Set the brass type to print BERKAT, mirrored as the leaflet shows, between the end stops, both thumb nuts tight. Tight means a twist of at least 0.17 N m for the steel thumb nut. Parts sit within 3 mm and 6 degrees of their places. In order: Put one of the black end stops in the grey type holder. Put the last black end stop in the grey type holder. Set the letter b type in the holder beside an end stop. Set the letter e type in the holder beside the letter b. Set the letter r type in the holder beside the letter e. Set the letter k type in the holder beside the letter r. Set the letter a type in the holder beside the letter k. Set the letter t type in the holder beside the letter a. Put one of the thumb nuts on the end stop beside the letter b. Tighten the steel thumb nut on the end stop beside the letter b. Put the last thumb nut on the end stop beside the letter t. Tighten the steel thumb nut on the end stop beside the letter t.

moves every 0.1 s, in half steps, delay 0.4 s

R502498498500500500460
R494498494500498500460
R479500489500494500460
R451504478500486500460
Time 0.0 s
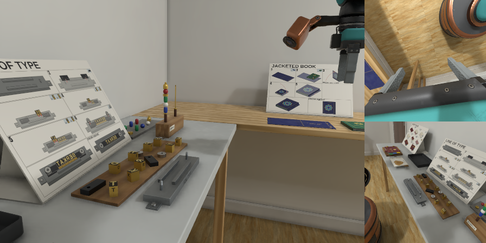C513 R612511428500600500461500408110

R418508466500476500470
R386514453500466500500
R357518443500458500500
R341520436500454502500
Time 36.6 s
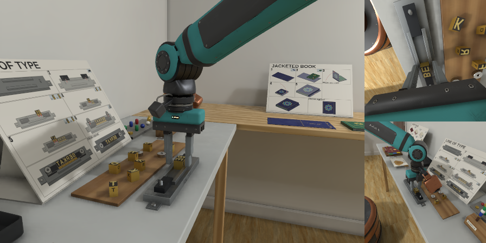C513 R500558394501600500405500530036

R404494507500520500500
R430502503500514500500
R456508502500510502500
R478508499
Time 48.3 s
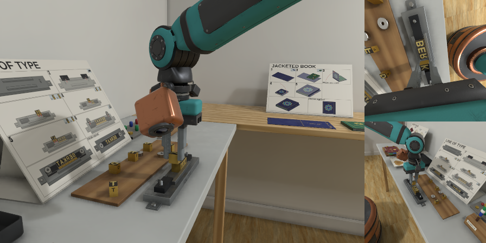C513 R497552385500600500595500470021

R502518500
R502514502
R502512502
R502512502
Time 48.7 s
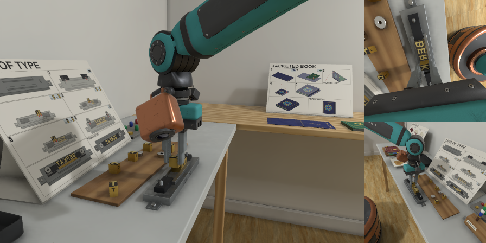C513 R497555385500600500596500470021

R502510500
hold
hold
hold
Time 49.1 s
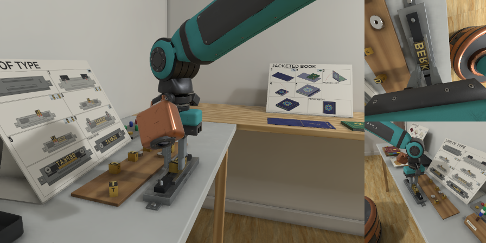C513 R497558386500600500596500470021

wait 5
R502500500500500500515
hold
hold
hold
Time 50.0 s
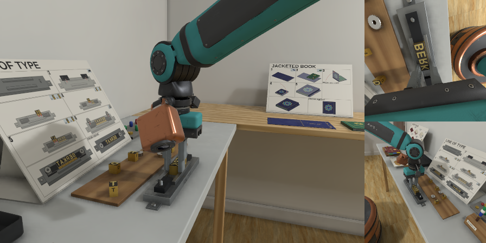C513 R498559386500600500596500470021

hold
hold
R500484496
R500468500
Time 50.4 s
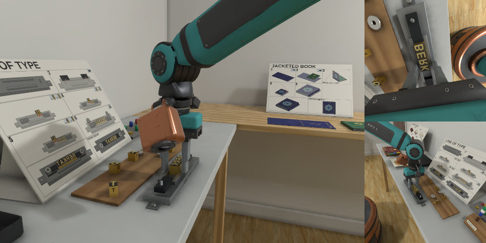C513 R498559386500600500596500470036

R497450526500502500500
R493442562500506500500
R489448607500510500500
R485460639500512500500
R486476659502512500500
R486488663502512500500
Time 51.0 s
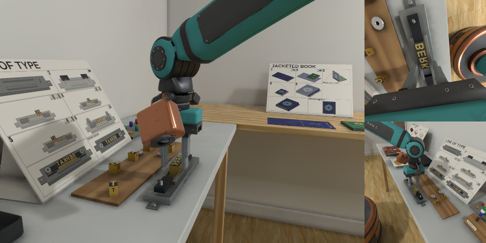C513 R498556387500600500596500470036

R489502647502512500500
R490512623502510500500
R492518586
R495520552502504500500
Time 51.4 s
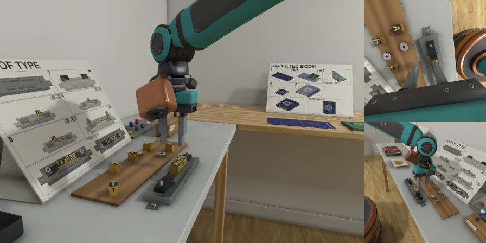C513 R495549406500600499594500465036

R497516524
hold
hold
R502498500
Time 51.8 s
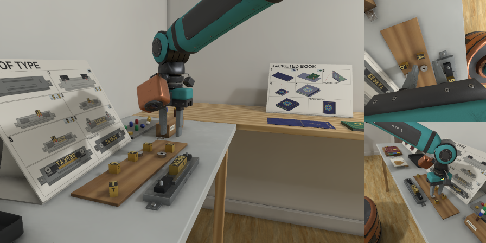C513 R494550427500600499592500460036

hold
hold
hold
hold
